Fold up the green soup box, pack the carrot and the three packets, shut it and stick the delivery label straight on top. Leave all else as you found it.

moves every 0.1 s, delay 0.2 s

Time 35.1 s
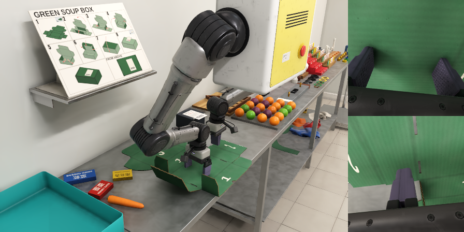C523 R554677581500600500439500421000e621600619 L526690548500600500431500573094e483617485

R553511490500498500500
R552513490
R544520491500499499500
R532526494500499499500
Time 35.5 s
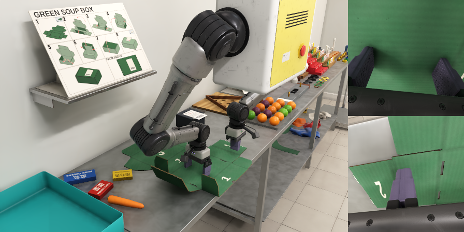C523 R578683576500600500441500419000e635595618 L526690548500600500431500573094e483617485

R518521497 L502509500
R507512499
R497505496 L502509500500499500500
R493501492
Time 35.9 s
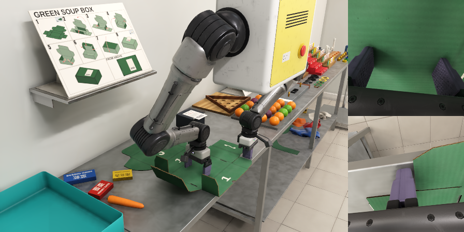C523 R585691575500600500442500419000e638596615 L526690548500600500431500573094e482617485

R492494490500500502500
R492487491501500504500
R492484491505499509500e506498499
R491486491508499514500
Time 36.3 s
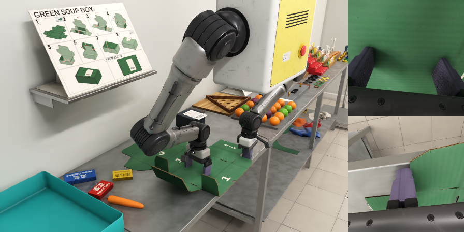C523 R584688574499600503441502419000e638597614 L526690548500600500431500573094e482617485

R491487490510499517500
R491486490510499517500
R488482487506498513500
R486478484503499508500
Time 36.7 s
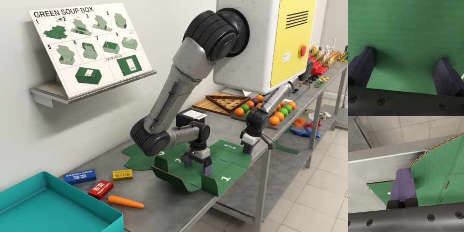C523 R582682572479596518441502419000e644596611 L526690548500600500431500573094e482617485

R482480479
R480486476 L501509499
R478493473497499498500e480521490
R478499472494499496500
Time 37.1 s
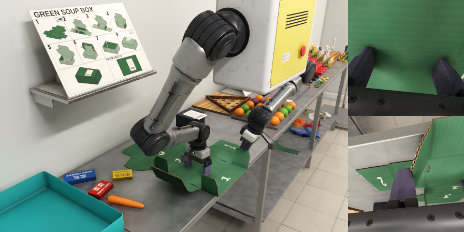C523 R574674563473594520441500419000e643600607 L526690548500600500431500573094e483617485

R478508473489499493500
R481517475485499491500
R485522481483499491500
R490525486483499492500
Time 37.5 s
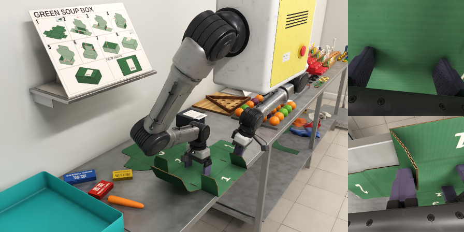C523 R566677553481598506442494419000e633608603 L526690548500600500431500573094e483617485

R496525493487499495500
R500523498492499498500
R502514501496500499500
hold
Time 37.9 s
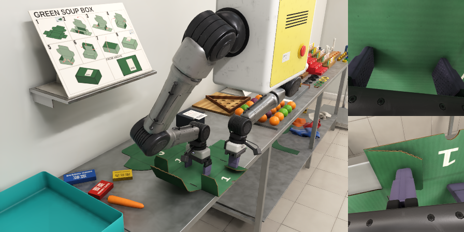C523 R563688549489599487443483420000e627611602 L526690548500600500431500573094e483617485

hold
R498483509503502498500e496496508
R494464519506503495500e494492515
R491465534508503494500e493488519
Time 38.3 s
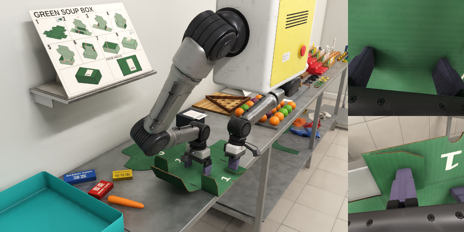C523 R563686550491599487441484421000e627610604 L526690548500600500431500573094e483617485

R492479545507502494500e493485521
R495491554506501495500e497481523
R501498555505501497500e503480522
R511504553503501498500
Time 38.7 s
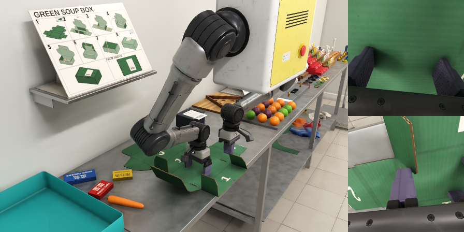C523 R559676567498600497438496421000e624604613 L526690548500600500431500573094e483617485

R519508551502501499500
R524510549501502499500
R525511548
R525511548500501500500
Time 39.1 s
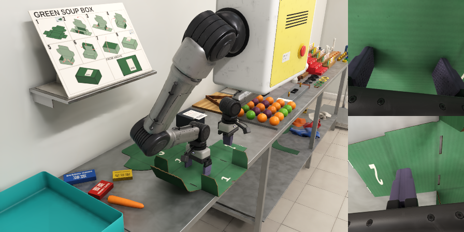C523 R566679591500600500436500423000e631594620 L526690548500600500431500573094e483617485

R525513546500502500500
R522520539
R516525529e499498502
R509521516
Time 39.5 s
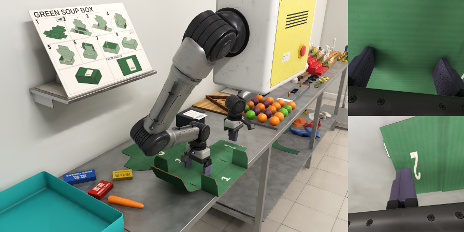C523 R575685608500600500435500424000e636587623 L526690548500600500431500573094e483617485

R503512505
R498505495
R494500490 L500509500
R492493488
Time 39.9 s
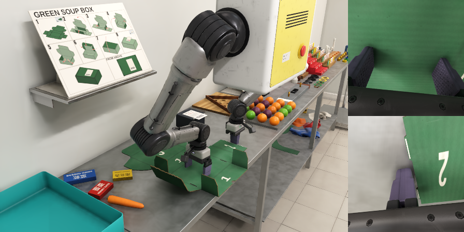C523 R576691612500600500435500424000e635588623 L526690548500600500431500573094e483617485

R494486490499500499500
R493484489493501495500
R493486488488501490500
R492487488485501487500
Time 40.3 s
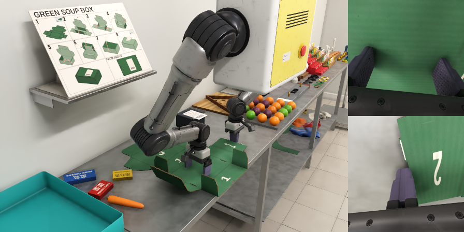C523 R575686610505600499435502424000e634588624 L526690548500600500431500573094e482617485

R492487488485500487500
R490483485488500490500
R487478483492501494500
R484478479495501497500
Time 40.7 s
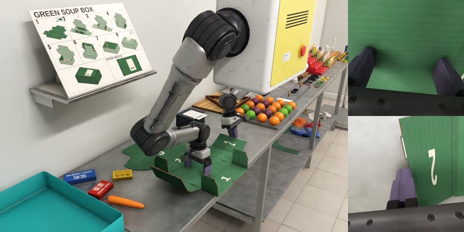C523 R574680607524595482436502423000e628588626 L526690548500600500431500573094e482617485

R481481476498500500500
R479485473502498504500
R478488473506497507500e491506498
R478486472509498511500e494505498
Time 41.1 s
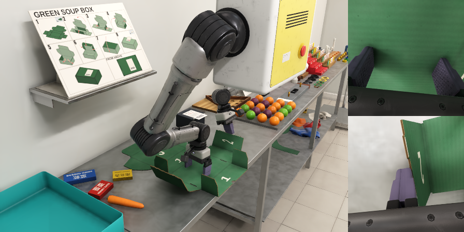C523 R566671598525595480437500423000e624589627 L526690548500600500431500573094e483617485

R478483473511499514500
R477483471511500515500
R475485468510500513500
R472491465506500508500
